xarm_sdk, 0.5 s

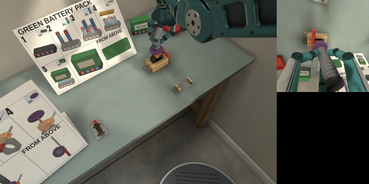R 549 253 150, -7 28 -96, -27 92 29, 25, tips 0 -19 151, 19 11 152, -19 11 151. Base. Camera -26 223 650, 54 13 -83, 9 -99 -10
arm.set_servo_cartesian([548.7, 253.0, 149.5, 163.0, 0.4, -164.0])
arm.set_gripper_position(145)
arm.move_thumb(0.0, -19.3, 151.1)
arm.move_index(19.1, 11.0, 151.6)
arm.move_middle(-18.5, 10.7, 151.3)
base.move(0.0, 0.0, 0.0)

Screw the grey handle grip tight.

arm.set_servo_cartesian([549.0, 255.0, 150.4, 162.9, -0.1, -226.9])
arm.set_gripper_position(61)
arm.move_thumb(0.0, 7.3, 135.6)
arm.move_index(-13.7, -8.3, 127.6)
arm.move_middle(13.4, -7.7, 127.4)
